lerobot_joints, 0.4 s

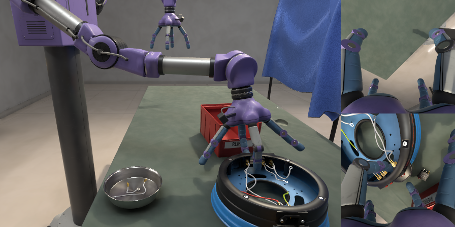R joints 49 7 39 19 -91 -72, 791 -400 807, 20 -22 -95, -7 97 -24, 75, tips 0 -47 179, 144 0 159, 0 48 179, -140 0 162. L joints -11 129 122 -81 71 -81, 444 406 1091, 0 0 -100, 0 -100 0, 195, tips 0 110 179, 110 0 179, 0 -110 179, -110 0 179. Camera 632 -1030 1152, -12 94 -32, 99 13 0
{"right_j1.pos": 49.5, "right_j2.pos": 6.8, "right_j3.pos": 39.4, "right_j4.pos": 19.5, "right_j5.pos": -91.2, "right_j6.pos": -72.2, "right_grip.pos": 39, "right_thumb_x.pos": 0.0, "right_thumb_y.pos": -47.2, "right_thumb_z.pos": 178.6, "right_index_x.pos": 143.9, "right_index_y.pos": 0.0, "right_index_z.pos": 159.4, "right_middle_x.pos": 0.3, "right_middle_y.pos": 47.7, "right_middle_z.pos": 178.9, "right_ring_x.pos": -140.5, "right_ring_y.pos": 0.0, "right_ring_z.pos": 162.5, "left_j1.pos": -11.5, "left_j2.pos": 129.2, "left_j3.pos": 121.9, "left_j4.pos": -80.5, "left_j5.pos": 70.8, "left_j6.pos": -81.4, "left_grip.pos": 100, "left_thumb_x.pos": 0.0, "left_thumb_y.pos": 109.8, "left_thumb_z.pos": 178.8, "left_index_x.pos": 109.9, "left_index_y.pos": 0.0, "left_index_z.pos": 178.8, "left_middle_x.pos": 0.1, "left_middle_y.pos": -109.9, "left_middle_z.pos": 178.8, "left_ring_x.pos": -109.9, "left_ring_y.pos": 0.0, "left_ring_z.pos": 178.8}

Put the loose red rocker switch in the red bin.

{"right_j1.pos": 48.7, "right_j2.pos": 7.2, "right_j3.pos": 45.8, "right_j4.pos": 23.7, "right_j5.pos": -98.6, "right_j6.pos": -70.0, "right_grip.pos": 38, "right_thumb_x.pos": 0.0, "right_thumb_y.pos": -47.0, "right_thumb_z.pos": 178.8, "right_index_x.pos": 145.9, "right_index_y.pos": 0.0, "right_index_z.pos": 158.2, "right_middle_x.pos": 0.0, "right_middle_y.pos": 48.0, "right_middle_z.pos": 178.7, "right_ring_x.pos": -145.9, "right_ring_y.pos": 0.0, "right_ring_z.pos": 157.4, "left_j1.pos": -11.5, "left_j2.pos": 129.3, "left_j3.pos": 121.9, "left_j4.pos": -80.5, "left_j5.pos": 70.8, "left_j6.pos": -81.4, "left_grip.pos": 100, "left_thumb_x.pos": 0.0, "left_thumb_y.pos": 109.8, "left_thumb_z.pos": 178.8, "left_index_x.pos": 109.9, "left_index_y.pos": 0.0, "left_index_z.pos": 178.8, "left_middle_x.pos": 0.1, "left_middle_y.pos": -109.9, "left_middle_z.pos": 178.8, "left_ring_x.pos": -109.9, "left_ring_y.pos": 0.0, "left_ring_z.pos": 178.8}
